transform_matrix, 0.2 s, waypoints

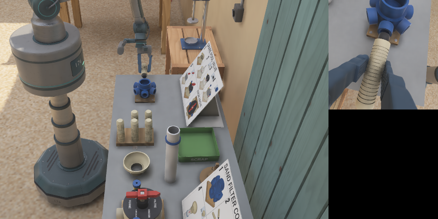R 439 220 73, 14 -49 -86, -96 -28 0, 32. Base. Camera 899 -1351 1192, -15 74 -65, 97 22 3
matrix: 0.238 -0.961 0.140 0.439 -0.826 -0.277 -0.491 0.220 0.511 0.001 -0.860 0.073; gripper: 0.032
base: 0.000 0.000 0.000

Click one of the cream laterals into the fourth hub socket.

matrix: 0.248 -0.961 0.122 0.441 -0.863 -0.276 -0.423 0.216 0.440 -0.001 -0.898 0.063; gripper: 0.023
base: 0.000 0.001 0.000
